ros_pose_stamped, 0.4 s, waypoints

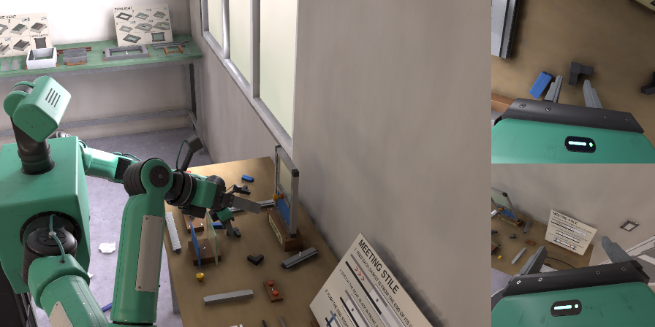R 472 -368 635, 83 17 -54, 41 -84 36, 110. L 610 343 28, 25 5 -97, 19 -98 0, 42. Base. Camera 259 -1249 1253, 22 84 -50, 97 -26 -1
right_pose: {position: {x: 0.4720, y: -0.3684, z: 0.6349}, orientation: {x: 0.831, y: 0.278, z: 0.478, w: 0.057}}
right_gripper: {position: 0.1100}
left_pose: {position: {x: 0.6104, y: 0.3429, z: 0.0281}, orientation: {x: -0.987, y: -0.097, z: -0.126, w: 0.011}}
left_gripper: {position: 0.0421}
base: {forward: 0.0000, left: 0.0000, turn_left: 0.000}

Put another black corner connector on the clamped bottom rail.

right_pose: {position: {x: 0.4720, y: -0.3684, z: 0.6349}, orientation: {x: 0.831, y: 0.278, z: 0.479, w: 0.057}}
left_pose: {position: {x: 0.6123, y: 0.3440, z: 0.0155}, orientation: {x: -0.987, y: -0.098, z: -0.126, w: 0.011}}
base: {forward: -0.0001, left: 0.0000, turn_left: 0.000}
